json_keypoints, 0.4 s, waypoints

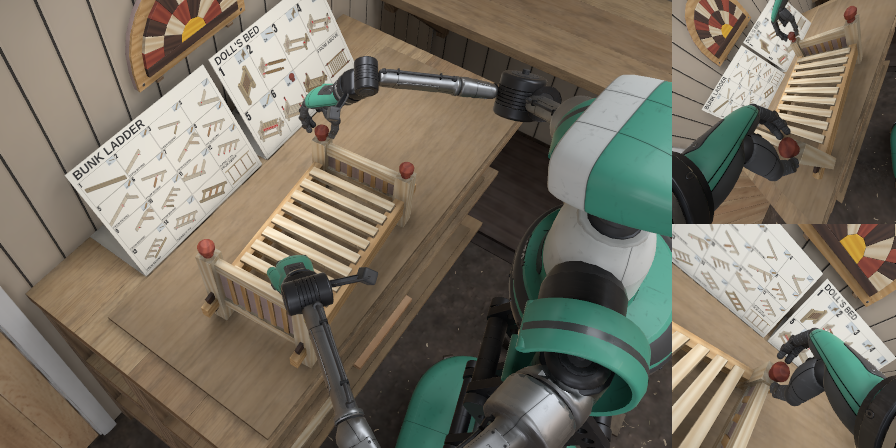R 593 -305 213, 0 -1 -100, 99 -16 0, 39, tips 14 18 124, 24 72 125, 6 73 125, -10 42 58, -22 42 53. L 447 144 278, 1 1 -100, -61 80 0, 39, tips 16 -19 124, 24 -73 125, 7 -73 125, -10 -42 58, -22 -41 52. Base. Camera 184 659 1320, 21 -54 -82, -93 -36 0
{"right": {"points": [593.1, -304.0, 332.8, 563.4, -300.3, 212.9, 621.8, -309.5, 212.7], "thumb": [14.4, 18.2, 124.2], "index": [24.4, 72.0, 125.4], "middle": [6.2, 72.6, 125.0], "ring": [-9.8, 42.2, 57.9], "little": [-21.8, 41.5, 53.3]}, "left": {"points": [446.1, 143.0, 397.8, 429.2, 167.5, 277.9, 464.8, 120.7, 277.7], "thumb": [16.1, -19.0, 124.5], "index": [24.0, -73.0, 125.3], "middle": [6.5, -72.6, 125.0], "ring": [-9.9, -41.9, 57.6], "little": [-21.8, -41.1, 52.1]}, "base": [0.0, 0.0, 0.000]}

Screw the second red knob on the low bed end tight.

{"right": {"points": [592.4, -304.4, 331.5, 568.1, -321.6, 211.6, 617.1, -288.5, 211.5], "thumb": [15.3, 19.5, 124.2], "index": [24.5, 73.1, 125.5], "middle": [6.1, 73.7, 125.0], "ring": [-9.8, 40.4, 65.2], "little": [-20.8, 39.5, 58.3]}, "left": {"points": [448.3, 144.1, 397.4, 418.5, 150.0, 277.5, 477.8, 140.2, 277.3], "thumb": [15.3, -18.9, 124.5], "index": [23.7, -74.1, 125.3], "middle": [6.5, -73.7, 125.0], "ring": [-9.9, -40.8, 64.7], "little": [-20.7, -38.7, 59.3]}}
